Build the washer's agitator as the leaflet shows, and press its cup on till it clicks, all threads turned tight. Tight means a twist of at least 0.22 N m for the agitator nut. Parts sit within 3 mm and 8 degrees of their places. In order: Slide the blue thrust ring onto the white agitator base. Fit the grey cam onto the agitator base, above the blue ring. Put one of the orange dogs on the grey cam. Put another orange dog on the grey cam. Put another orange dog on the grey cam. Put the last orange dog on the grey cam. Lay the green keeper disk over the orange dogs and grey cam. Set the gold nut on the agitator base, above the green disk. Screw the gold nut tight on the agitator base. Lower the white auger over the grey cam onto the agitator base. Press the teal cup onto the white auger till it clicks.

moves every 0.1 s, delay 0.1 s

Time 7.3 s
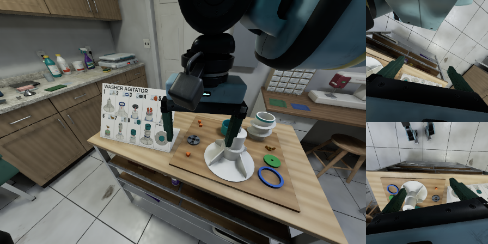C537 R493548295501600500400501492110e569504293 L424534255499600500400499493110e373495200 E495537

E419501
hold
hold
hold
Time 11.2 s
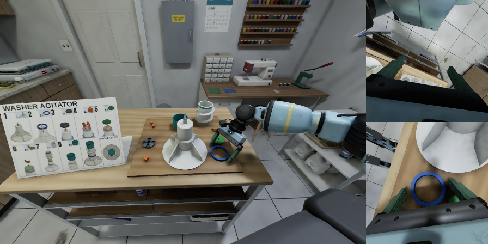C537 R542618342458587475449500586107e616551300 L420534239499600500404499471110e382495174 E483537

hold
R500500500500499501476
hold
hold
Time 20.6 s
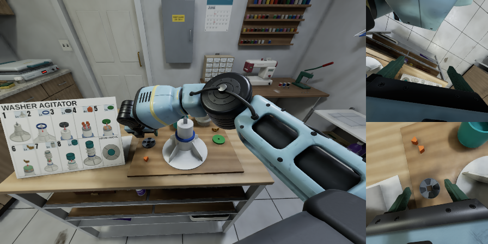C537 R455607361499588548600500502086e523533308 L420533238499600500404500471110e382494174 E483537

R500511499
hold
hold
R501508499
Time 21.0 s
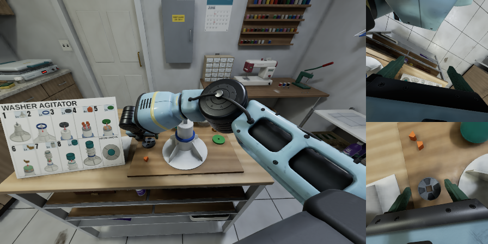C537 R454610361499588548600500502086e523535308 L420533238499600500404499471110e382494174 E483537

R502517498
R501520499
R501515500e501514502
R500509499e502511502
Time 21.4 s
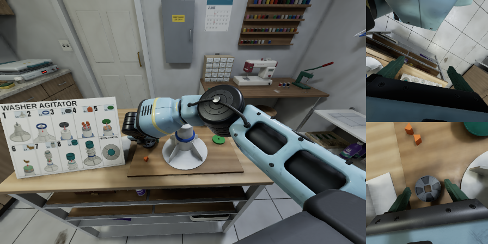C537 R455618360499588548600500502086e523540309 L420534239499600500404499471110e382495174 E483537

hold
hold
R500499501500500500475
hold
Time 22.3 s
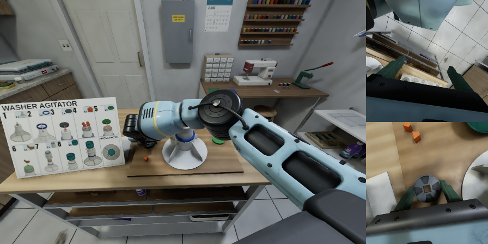C537 R455618360499588548600500502067e523541309 L420534239499600500404499471110e382494174 E483537

R500475500500500500490
R500457500
R500446499e507467497
R501438499
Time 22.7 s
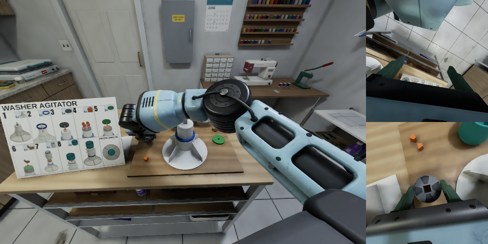C537 R455601360499588548600500502067e526531309 L420534239499600500404499471110e382494174 E483537

R504437498
R514440497
R525445495e529463498
R538453492e542461498
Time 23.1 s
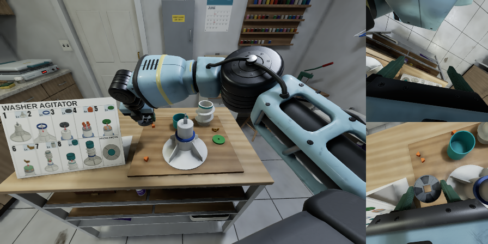C537 R461575359499588548600500502067e534516308 L420534239500600500404500471110e382494174 E483537

R548462489
R554469488
R556473488
R553476488e555482492
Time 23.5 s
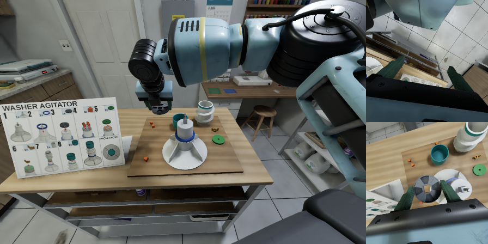C537 R483561354499588548600500502067e558504307 L420534239500600500404500471110e382495174 E483537

R548480489500500500500e548486490
R538492491e539494493
R528506493e528501497
R515516497e516506501
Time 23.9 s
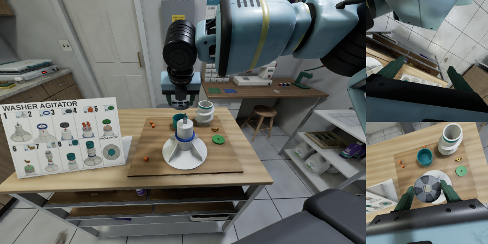C537 R500557350499588548600500502067e575501304 L420534239499600500404500471110e382495174 E483537

R506519500e505507503
R501513500
hold
hold
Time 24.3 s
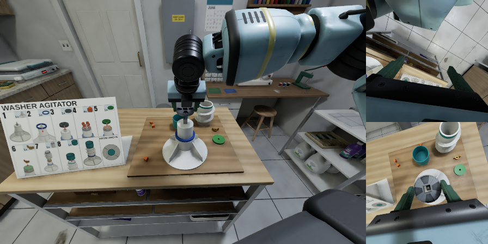C537 R502562349499588548600500502067e577502305 L420534239500600500404500471110e382494174 E483537

hold
R500507501
R500514502
R501517501
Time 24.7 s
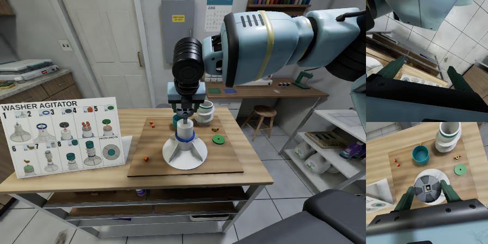C537 R502565349499588548600500502067e577504305 L420534239499600500404499471110e382494174 E483537

R501514500
R500508500
hold
hold
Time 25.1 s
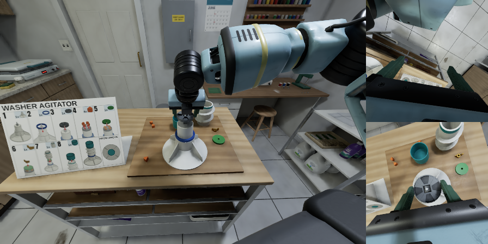C537 R502568349499588548600500502067e577505307 L420534239499600500404499471110e382494174 E483537

R500501499
R500503500
R500504500
R500505500
R500506500
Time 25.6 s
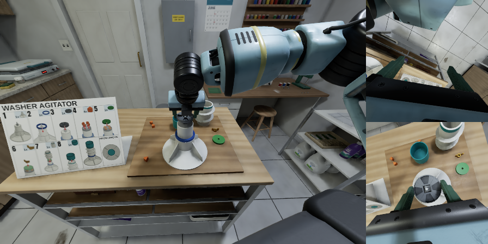C537 R502570349499588548600500502067e577506307 L420534239499600500404499471110e382494174 E483537

R500506500
R500506500
R500505500
R500505500e498499500
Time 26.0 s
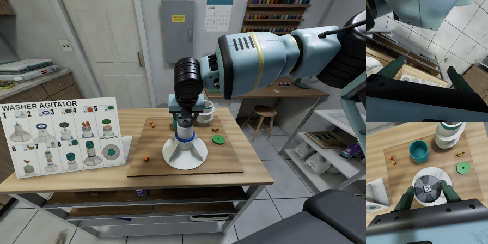C537 R502573349499588548600500502067e576507308 L420534239499600500404499471110e382494174 E483537

R500506500
R499506500
R500506500
R500505500
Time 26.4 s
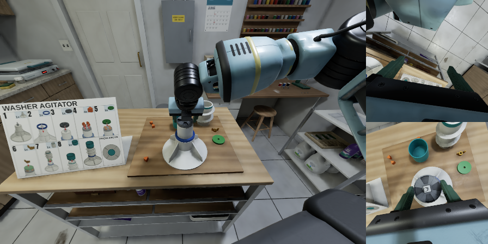C537 R502576350499588548600500502067e576508308 L420534239499600500404499471110e382494174 E483537

R500505500
R500500500
hold
hold
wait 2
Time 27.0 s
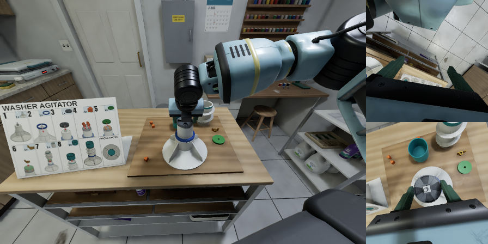C537 R502576350499588548600500502067e576508308 L420534239499600500404499471110e382494174 E483537

hold
R500500500500500500512
hold
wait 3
R500492500
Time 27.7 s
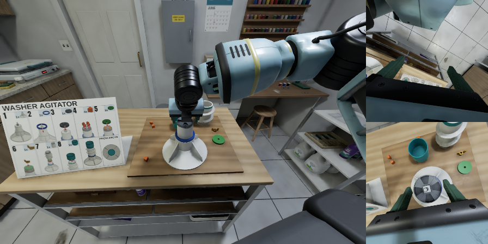C537 R502576350499588548600500502079e576508308 L420534239499600500404499471110e382494174 E483537

R500481500
R493468498
R482459495500500500487
R476468492497512500500e467482493
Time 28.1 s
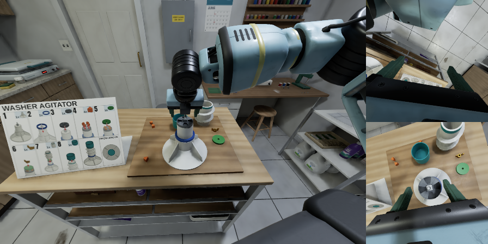C537 R498563349499588548600500502076e573504306 L420534239499600500404499471110e382494174 E483537

R476490490492531501477e451490497
R471511488489543503500e440503501
R463523485489547504487e435513501
R457526483490548506500e436521500
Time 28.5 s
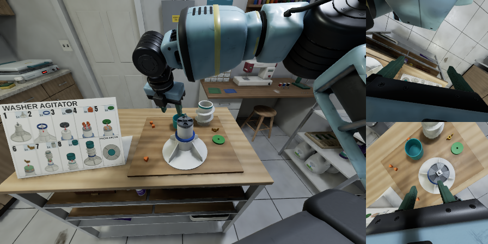C537 R485565343519594530585500447040e549504306 L420534239499600500404499471110e382494174 E483537

R454526482491548508488e443526498
R459526484493546509500e456528499
R466523487496544509500e471523498
R474523491497534508500e481519500
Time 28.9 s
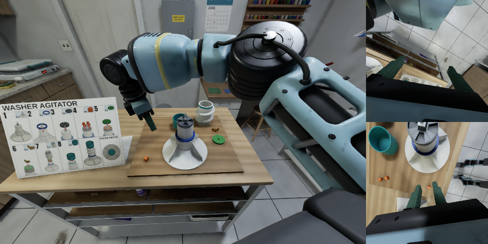C537 R467575336519598506531500405028e529514305 L420534239499600500404499471110e382494174 E483537

R480525494499519505500e485516500
R483526496500508503500e487514499
R487531496500503501497
R491532498
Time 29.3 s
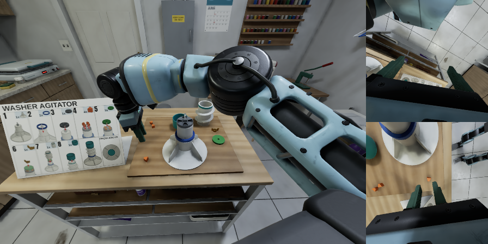C537 R460587334515599502513500401025e523522305 L420534239499600500404499471110e382494174 E483537

R494532498
R498533499
R499533500e496516502
R500531500e496513501
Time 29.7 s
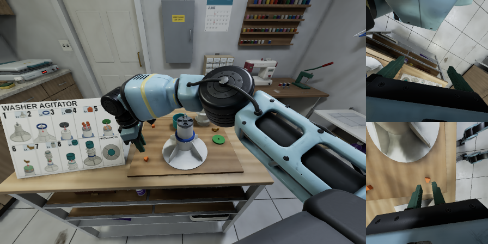C537 R458604334515599502513500401025e521530306 L420534239499600500404499471110e382495174 E483537

R500526500
R500518500
R500506500
R500501500
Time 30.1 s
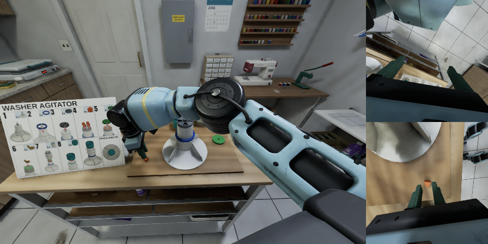C537 R458610333515599502513500401025e520534307 L420534239499600500404499471110e382494174 E483537

hold
hold
R501505499500499500500
R503512499
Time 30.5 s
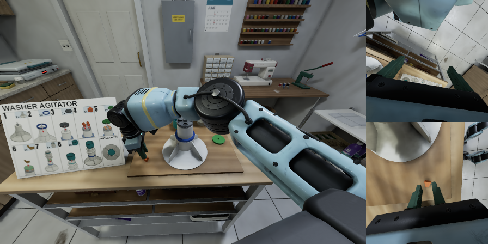C537 R458611333515599502514500401025e520534307 L420534239499600500404500471110e382494174 E483537

R503517499500499499500
R501516500
R500511499
hold
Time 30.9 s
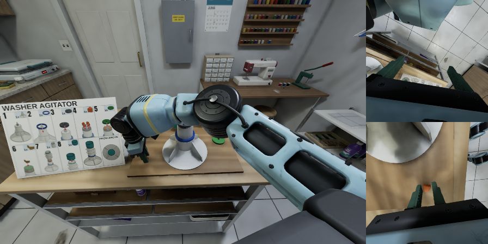C537 R459617333515599502514500401025e520538307 L420534239499600500404499471110e382494174 E483537

hold
R500499501500500500487
hold
hold
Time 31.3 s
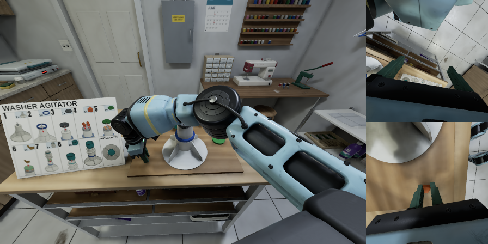C537 R459617333515599502514500401018e520538307 L420534239499600500404499471110e382494174 E483537

hold
hold
R500500500500500500490
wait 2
R500489500
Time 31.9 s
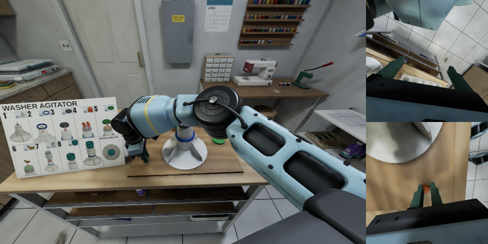C537 R459617333515599502514500401018e520538307 L420534239499600500404499471110e382494174 E483537

R500475500e503484499
R501459500e505474498
R503448500e507469497
R509442503e514467498
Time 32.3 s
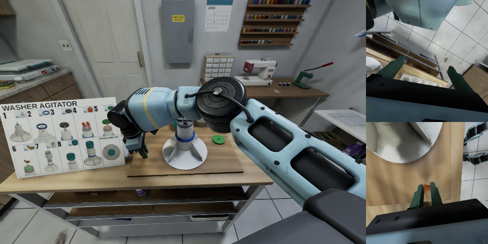C537 R459600333515599502514500401018e522528306 L420534239499600500404500471110e382494174 E483537

R517443505500499500500e521468501
R527447509500496500500e529468502
R537454512499493500500e537470503
R544459514499492500500e543474504
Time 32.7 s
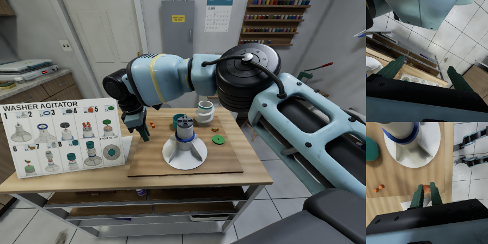C537 R471578337515599503520500402018e534514307 L420534239500600500404500471110e382495174 E483537

R548463515500493500500e544477503
R549464515500493500500
R548466515500493499500
R544469514500492499500
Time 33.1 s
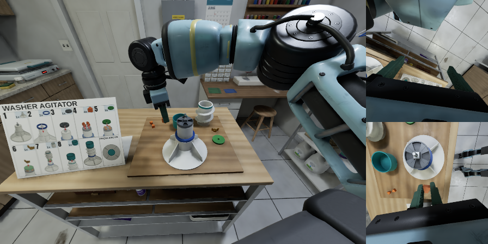C537 R491562343514599505531500405018e554506308 L420534239500600500404500471110e382495174 E483537

R539477513500492500500e533491497
R533492511500494500500e528496498
R527506508e522502501
R517520505e515508504
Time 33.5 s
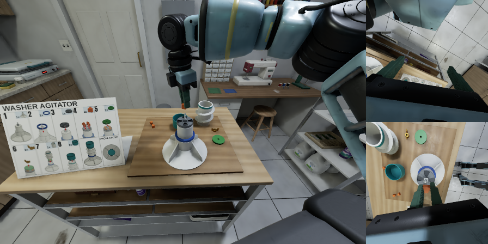C537 R506557348514599506539500408018e567504307 L420534239500600500404500471110e382495174 E483537

R508526503e509509505
R503528502e504509505
R501522501
R500513500
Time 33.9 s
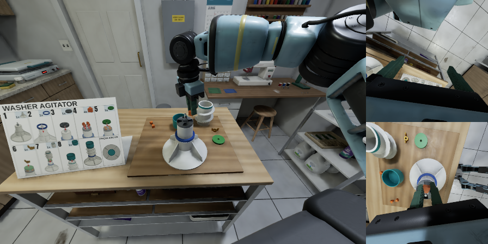C537 R509567349514599506539500408018e569508309 L420534239499600500404500471110e382495174 E483537

hold
hold
R500501499
R500503500
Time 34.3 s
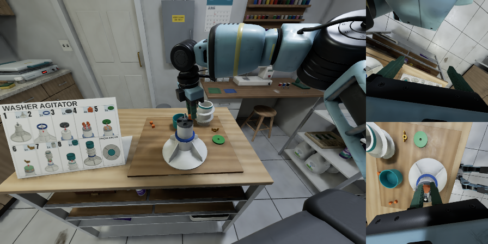C537 R509569349514599506539500408018e570508309 L420534239499600500404499471110e382495174 E483537

R500505500
R500506500
R500506500
R500505500
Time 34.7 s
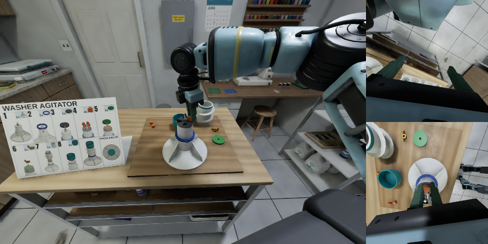C537 R509572349514599506539500408018e570509310 L420534239499600500404499471110e382495174 E483537

R500505500
R500505500
R500504500
hold
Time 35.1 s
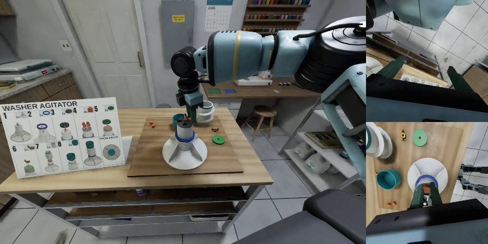C537 R509573349514599506539500408018e570510310 L420534239499600500404499471110e382495174 E483537

hold
R499501500500500500510
R499501500500500500507
hold
hold
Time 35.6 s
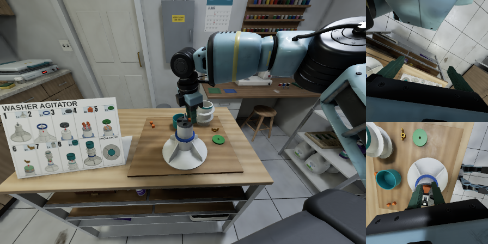C537 R509574349514599506539500408025e570510310 L420534239499600500404499471110e382494174 E483537

R501497500
R501487500
R500478500
R499477500
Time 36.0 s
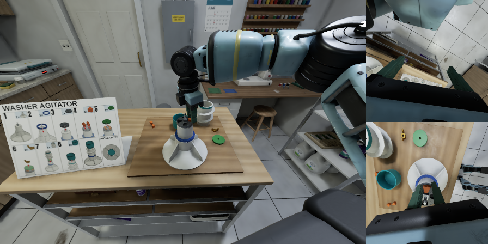C537 R509569349514599506539500408025e570509309 L420534239499600500404499471110e382495174 E483537

R499481500e497491495
R500490500
hold
hold
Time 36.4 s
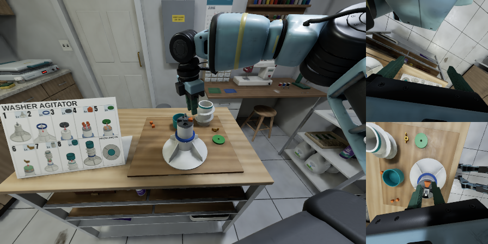C537 R509563348514599506539500408025e569506308 L420534239499600500404500471110e382494174 E483537

hold
R500498500e503504502 L500499500
R500490500501500500500e506515509 L500492498501500500500e492499504
R501479499e507520511 L501483497e488494506
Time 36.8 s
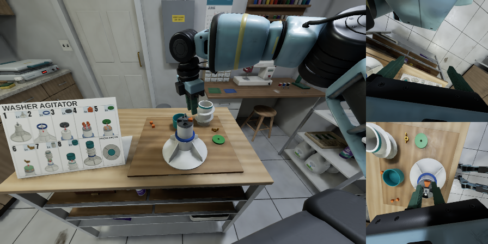C537 R508563349514599507539501408025e570510311 L420534239499600501404500471110e381496175 E483537

R502472500501501500500e503518508 L501476498501500500500e491485504
R502471500501501500500e497513503 L501473499501500500500e497478501
R501475500e493510499 L500475499e500476500
R500484500e489509496 L500481500e501476500
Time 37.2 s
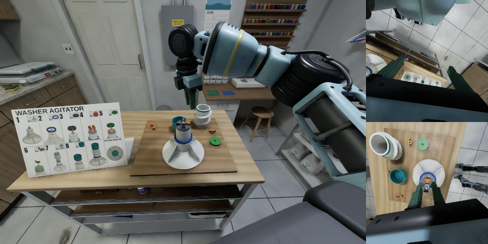C537 R506561358513599508538502408025e566528321 L418533247499600502404500471110e376500185 E483537

R500496501498500499500e488509492 L499490503498500500500e502476500
R499506502e489514496 L498499505e500486504
R499508502e494513500 L499503504
R500507501499500499500e499508503 L499502502499500499500
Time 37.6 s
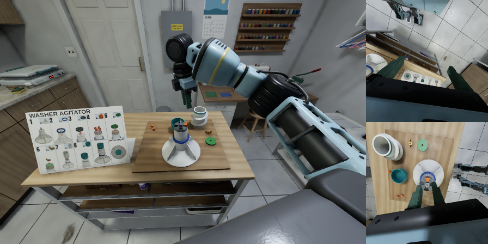C537 R504568364514599506538500408025e560539325 L415538254499600500404499471110e374499192 E483537

R500496500e500498501 L500497499
hold
B500500501
B501498508
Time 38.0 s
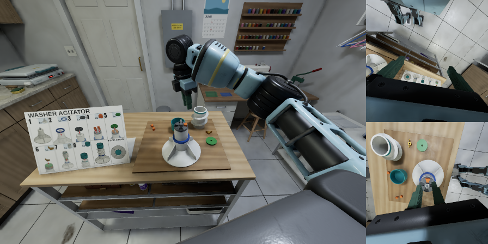C537 R504567364514599506538500408025e561538325 L416537253500600500404500471110e374499191 E483537

B503496520
B505494534
B507491546
B509489556
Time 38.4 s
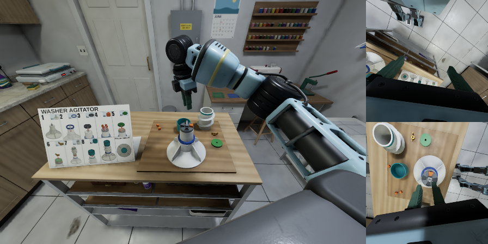C537 R504567364514599506538500408025e563538323 L416537253500600500404500471110e373499193 E483537

B510488565
B511487571
B511486574
L500500500 B511486574
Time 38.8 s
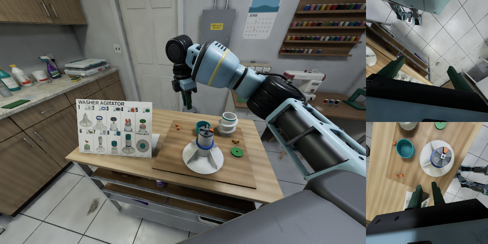C537 R504567363514599506538500408025e561538325 L416537253500600500404500471110e374499191 E483537

B511486572
B511487568
B510489561
B508491552
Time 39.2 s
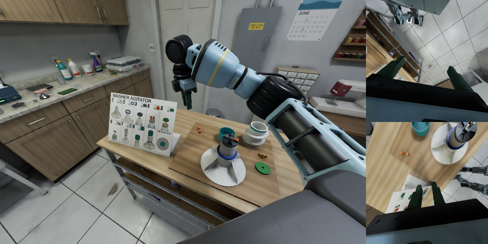C537 R504567363514599506538500408025e560538325 L416537253500600500404500471110e374499191 E483537

B506492541
B504494529
B502497515
hold
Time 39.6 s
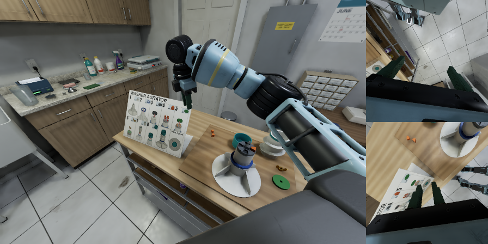C537 R504567363514599506538500408025e560538325 L416537253500600500404500471110e374499191 E483537

hold
R507503501500509500500e507495499 B500500500
R516507503500519499500e514490498
R528513506500531499500e521486497
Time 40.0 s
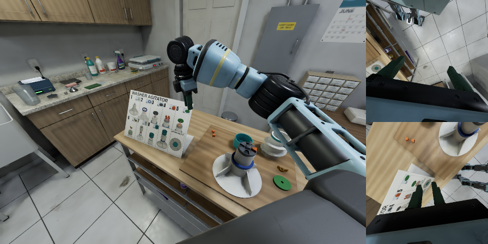C537 R509569364516599503520500402025e564535324 L416537253500600500404500471110e374499191 E483537

R535519506500541499500e525485496
R539519507500547498500e525488495
R539521507500548498500e524498496
R539522507499549499500e525508498
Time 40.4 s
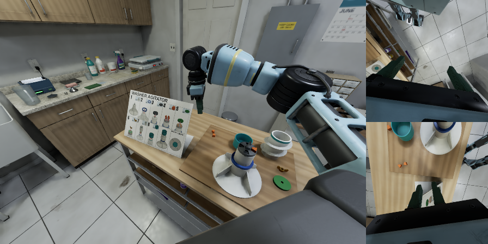C537 R524577367517598493460500408025e574532323 L416537254500600500404500471110e374499191 E483537

R539521507499549499500e525512497
R539522507499549498500e524513496
R538520508499549499500e524511495
R538522508498549500500e525513495
